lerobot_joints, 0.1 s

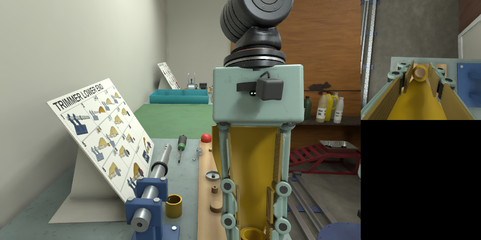R joints -35 50 86 28 36 -70, 753 625 92, 0 34 -94, 99 -11 -4, 37. Torso joints 147. Base. Camera 833 904 347, 9 -96 -28, -100 -9 -1
{"j1.pos": -35.2, "j2.pos": 50.1, "j3.pos": 86.1, "j4.pos": 28.3, "j5.pos": 35.6, "j6.pos": -70.3, "grip.pos": 21, "t1.pos": 147.3, "forward.pos": 0.0, "left.pos": 0.0, "turn_left.pos": 0.0}

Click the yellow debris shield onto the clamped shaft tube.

{"j1.pos": -33.4, "j2.pos": 47.9, "j3.pos": 86.4, "j4.pos": 30.8, "j5.pos": 39.7, "j6.pos": -59.4, "grip.pos": 15, "t1.pos": 147.4, "forward.pos": 0.0, "left.pos": 0.0, "turn_left.pos": 0.0}
